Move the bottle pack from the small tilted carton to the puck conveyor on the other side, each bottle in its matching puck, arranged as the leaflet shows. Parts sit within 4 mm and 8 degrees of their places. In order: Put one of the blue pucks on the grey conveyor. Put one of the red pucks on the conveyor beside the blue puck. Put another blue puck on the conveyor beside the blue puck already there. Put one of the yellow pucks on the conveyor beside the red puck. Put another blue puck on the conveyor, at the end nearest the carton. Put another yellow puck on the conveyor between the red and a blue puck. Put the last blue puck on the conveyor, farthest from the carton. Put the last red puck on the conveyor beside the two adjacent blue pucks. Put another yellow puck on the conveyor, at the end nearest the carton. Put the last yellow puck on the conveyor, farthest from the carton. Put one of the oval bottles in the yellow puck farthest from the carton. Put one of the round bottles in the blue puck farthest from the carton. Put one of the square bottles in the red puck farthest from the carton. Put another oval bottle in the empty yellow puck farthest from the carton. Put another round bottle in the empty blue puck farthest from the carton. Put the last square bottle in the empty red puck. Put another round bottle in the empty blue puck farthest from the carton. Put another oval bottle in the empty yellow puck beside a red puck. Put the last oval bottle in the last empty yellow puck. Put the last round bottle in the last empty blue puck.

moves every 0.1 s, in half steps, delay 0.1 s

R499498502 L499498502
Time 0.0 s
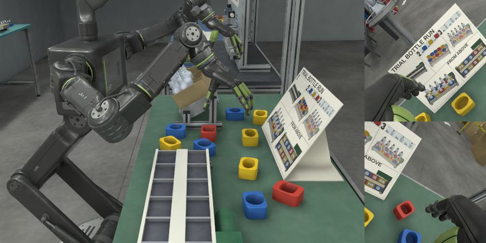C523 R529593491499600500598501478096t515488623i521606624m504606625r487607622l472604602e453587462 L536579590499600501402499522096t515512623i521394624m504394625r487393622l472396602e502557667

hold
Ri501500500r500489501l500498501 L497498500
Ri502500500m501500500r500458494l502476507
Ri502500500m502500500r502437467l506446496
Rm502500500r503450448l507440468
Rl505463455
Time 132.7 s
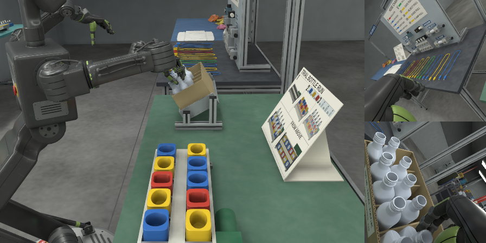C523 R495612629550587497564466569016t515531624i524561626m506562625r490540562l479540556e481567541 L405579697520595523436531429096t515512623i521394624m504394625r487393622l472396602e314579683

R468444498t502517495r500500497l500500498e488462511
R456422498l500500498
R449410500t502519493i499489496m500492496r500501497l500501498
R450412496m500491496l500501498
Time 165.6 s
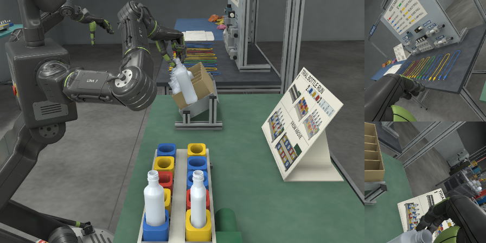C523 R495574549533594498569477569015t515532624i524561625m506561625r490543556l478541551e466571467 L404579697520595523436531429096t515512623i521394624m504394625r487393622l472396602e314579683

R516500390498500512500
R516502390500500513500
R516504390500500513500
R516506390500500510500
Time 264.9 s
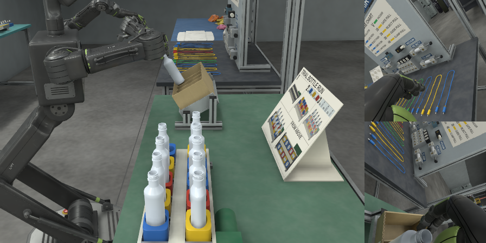C523 R478594670550587498547475585016t515531624i523563625m506561625r490540559l479540553e471565579 L441579734526595517420531448096t515512623i521394624m504394625r487393622l472396602e349579744

R495460419499500507500e507480434
R506472400499500507500t501519494m500491496r500501499l500501499e508488409
R507480391501500508500t501521493i498490497m500490496
R507484391500502510500r500501499
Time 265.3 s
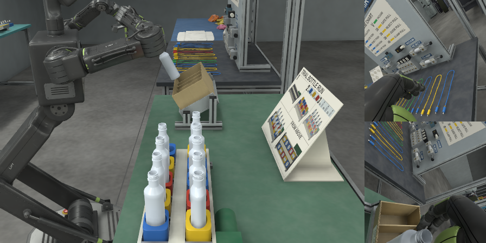C523 R475585655546589498547477585015t515531624i524563625m506561625r490541557l478542551e472560565 L441579734526595517420531448096t515512623i521394624m504394625r487393622l472396602e350579744

R509486392498502512500r500501499
R509486392498500512500
R509488392498500512500
R510490391500500513500
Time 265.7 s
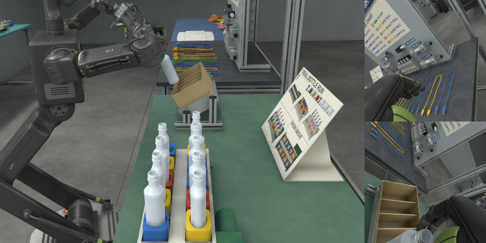C523 R477582631540592498549481585015t515532624i524563625m506561625r490543556l478542551e471563542 L441579734526595517420531448096t515512623i521394624m504394625r487393622l472396602e349579744

R509492389500500513500e456518391
R509494389500500513500
R509496392500500513500
R511500393500500513500
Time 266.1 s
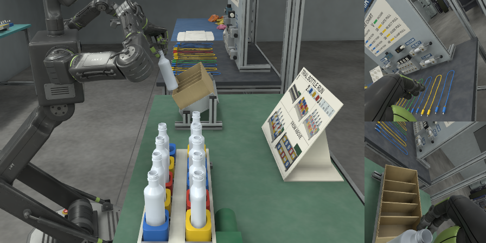C523 R478580608531595499550485585015t515532624i524563625m506561625r490543556l478542551e461568518 L441579734526595517420531448096t515512623i521394624m504394625r487393622l472396602e349579744

R509500392500502513500
R509502392500502513500
R509504392498500512500
R511506393497500513500
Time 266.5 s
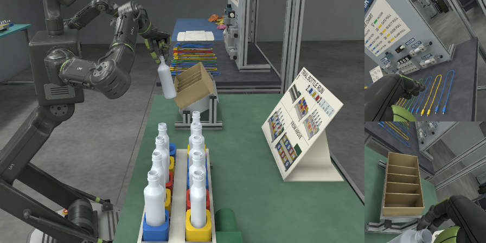C523 R479581585522597499552489585015t515532624i524563625m506561625r490543556l478542551e446574500 L441579734526595517420531448096t515512623i521394624m504394625r487393622l472396602e349579744

R511508393499500514500
R511510393500500513500
R509512395500500510500
R509514395500500510500
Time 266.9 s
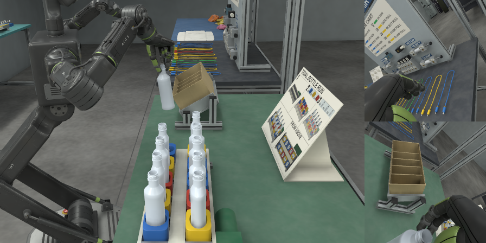C523 R481583561513599499552494585015t515532624i524563625m506561625r490543556l478542551e428577489 L440579734526595517420531448096t515512623i521394624m504394625r487393622l472396602e349579744

R509516395498500512500
R509518395498500512500
R509522395500500510500t500520493i498489496
R510526401499500507500
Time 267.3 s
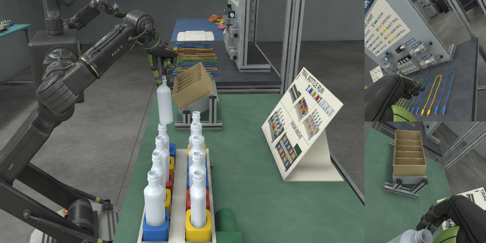C523 R482586538505600500552497585015t515532624i524563625m506561625r490543556l478542551e415577484 L440579734526595517420531448096t515512623i521394624m504394625r487393622l472396602e349579744

R508530409499500507500
R506532431498500506500e484502495
R504532463e487504497
R503524487499500502500e491504498
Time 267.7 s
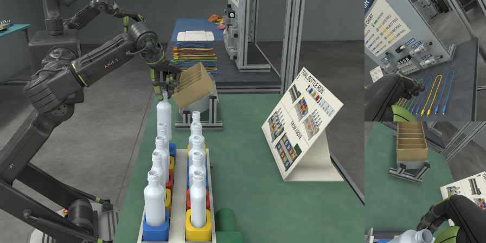C523 R483593519500600500552500585015t514532624i523562625m506561625r490543556l478542551e409576482 L440579733526595517420531448096t515512623i521394624m504394625r487393622l472396602e349579744

hold
hold
hold
hold
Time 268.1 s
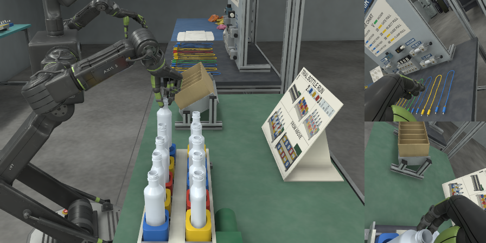C523 R484596517499600500552501585015t514532624i523562625m506561625r490543556l478542551e408577482 L440579734526595517420531448096t515512623i521394624m504394625r487393622l472396602e349579744

R500500500
hold
R500510503502502497500
R499522507505502494500
R499528504
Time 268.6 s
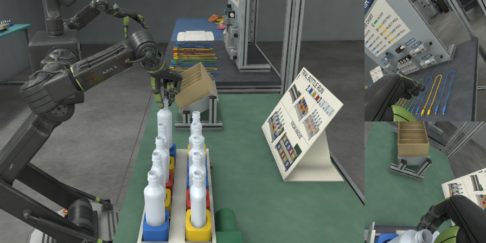C523 R484598517501600501553499585015t514532624i523562625m506561625r490543556l478542551e406576482 L441579734526595517420531448096t515512623i521394624m504394625r487393622l472396602e349579744

R499530502
R500532500
R502534501
R502528501
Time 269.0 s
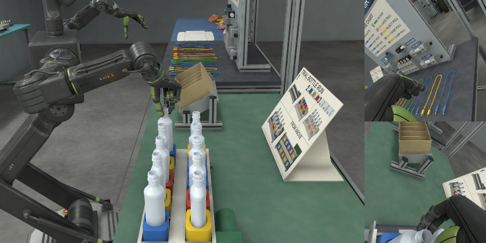C523 R483605518502600502553497585015t514532624i523562625m506561625r490543556l478542551e403576482 L440579734526595517420531448096t515512623i521394624m504394625r487393622l472396602e349579744

R500522500
hold
hold
hold
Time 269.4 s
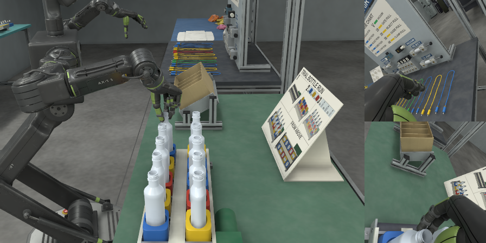C523 R483608518503600502553497585015t514532624i523562625m506561625r490543556l478542551e401576481 L440579734526595517420531448096t515512623i521394624m504394625r487393622l472396602e349579744

R502504501
hold
Rt501515495i499492498m500492497
Rt500505499i500497499m500497499
Rt500499500i500501500m500501500
Rt500497500i500503500m500503500
Rt500496500i500505500m500505500
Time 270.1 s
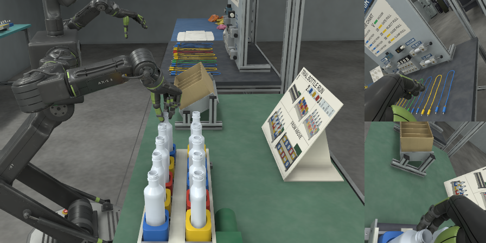C523 R484609518503600502553497585017t514530624i524563625m506562626r490543556l478542551e401576481 L440579734526595517420531448096t515512623i521394624m504394625r487393622l472396602e349579744

Rt501493500i500508500m500509500r500500503l501498502
R500498500t501495500i500505500m500507500r500499504l500499503
Ri500502500m501503500r500498507l501498506
R500496500r500499504l500499503
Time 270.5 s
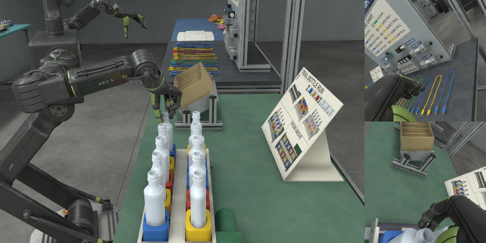C523 R483609518502600502553498585032t514524624i524571625m506570626r490542558l478541553e401576481 L440579734526595517420531448096t515512623i521394624m504394625r487393622l472396602e349579744

R502486501r499501503l501498503
R502470501r500500502l500499503
R497448500r500500502
R492428501
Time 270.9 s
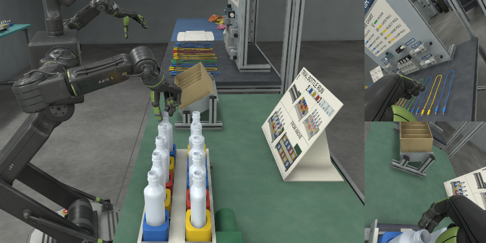C523 R483606518502600502553497585032t514523624i524570625m507570626r490542563l479539558e402576482 L440579734526595517420531448096t515512623i521394624m504394625r487393622l472396602e349579744

R480418502r500499501
R473422502r500499501
R476442501r500499501
R484464500
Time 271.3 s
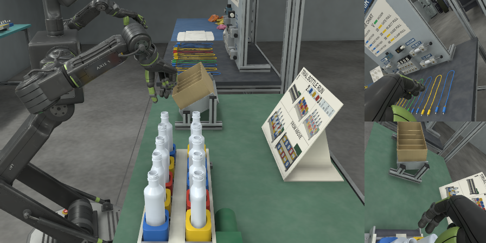C523 R480590518503600502553497585032t514523624i524570625m507570626r490540565l478539559e404576482 L440579734526595517420531448096t515512623i521394624m504394625r487393622l472396602e349579744

R494482501
hold
hold
hold
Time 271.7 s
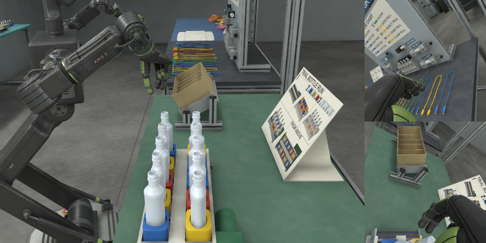C523 R477585518502600502553497585032t514523624i524570625m507570626r490540566l478539559e405576482 L440579734526595517420531448096t515512623i521394624m504394625r487393622l472396602e349579744

hold
hold
R502500501
R503502502
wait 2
R500498503
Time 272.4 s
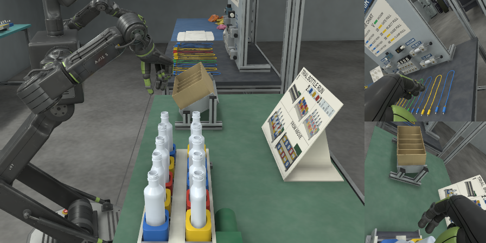C523 R478586518502600502553497585032t514523624i524570625m507570626r490540566l478539559e405576482 L440579734526595517420531448096t515512623i521394624m504394625r487393622l472396602e349579744

hold
R502498501
hold
hold
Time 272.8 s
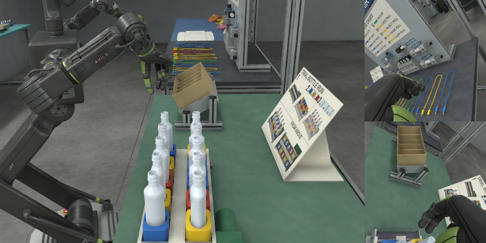C523 R478586518502600502553497585032t514523624i524570625m507570626r490540566l478539559e405576482 L440579734526595517420531448096t515512623i521394624m504394625r487393622l472396602e349579744

hold
hold
hold
hold
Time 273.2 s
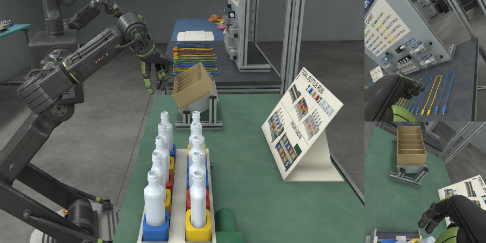C523 R478586518502600502553497585032t514523624i524570625m507570626r490540566l478539559e405576482 L440579734526595517420531448096t515512623i521394624m504394625r487393622l472396602e349579744

hold
hold
hold
hold
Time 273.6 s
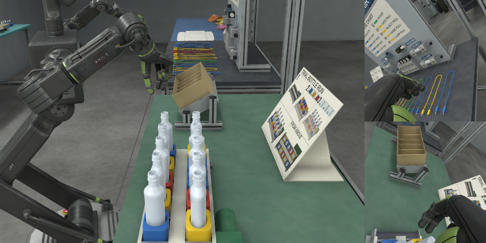C523 R478586518502600502553497585032t514523624i524570625m507570626r490540566l478539559e405576482 L440579734526595517420531448096t515512623i521394624m504394625r487393622l472396602e349579744

done
